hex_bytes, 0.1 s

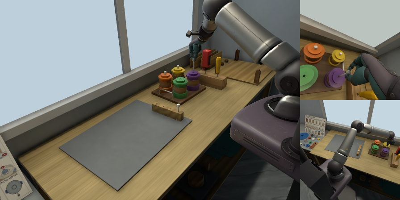R 236 432 1243, 0 100 0, -34 0 94, 1, tips 15 36 124, 16 61 125, 6 44 65, -10 41 58, -21 41 52. Base. Camera 645, -3 49 87, 100 5 0

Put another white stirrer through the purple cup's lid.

8017FF826800800800FFF800800800800800800800800800800800800800800800800800800
